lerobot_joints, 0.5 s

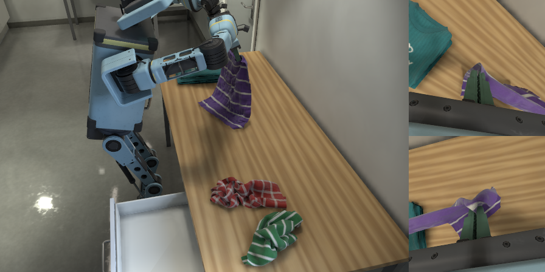R joints 121 13 -94 87 84 -85 73, 542 -10 1138, 38 0 -92, 2 -100 1, 3. L joints 124 47 -96 104 -94 83 -100, 535 240 1143, 37 1 -93, 37 -92 14, 2. Torso joints 485. Base. Camera 54 -1443 1893, 17 75 -64, 98 -22 0
{"right_j1.pos": 121.5, "right_j2.pos": 13.0, "right_j3.pos": -93.6, "right_j4.pos": 87.1, "right_j5.pos": 84.4, "right_j6.pos": -84.6, "right_j7.pos": 73.3, "right_grip.pos": 2, "left_j1.pos": 124.3, "left_j2.pos": 47.5, "left_j3.pos": -96.3, "left_j4.pos": 104.3, "left_j5.pos": -94.3, "left_j6.pos": 82.8, "left_j7.pos": -99.5, "left_grip.pos": 2, "t1.pos": 485.1, "forward.pos": 0.0, "left.pos": 0.0, "turn_left.pos": 0.0}

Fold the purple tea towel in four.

{"right_j1.pos": 120.4, "right_j2.pos": 12.1, "right_j3.pos": -94.3, "right_j4.pos": 84.9, "right_j5.pos": 83.1, "right_j6.pos": -83.4, "right_j7.pos": 72.2, "right_grip.pos": 0, "left_j1.pos": 123.2, "left_j2.pos": 47.0, "left_j3.pos": -96.8, "left_j4.pos": 102.8, "left_j5.pos": -95.4, "left_j6.pos": 81.9, "left_j7.pos": -100.5, "left_grip.pos": 0, "t1.pos": 485.1, "forward.pos": -0.1, "left.pos": -0.2, "turn_left.pos": 0.0}
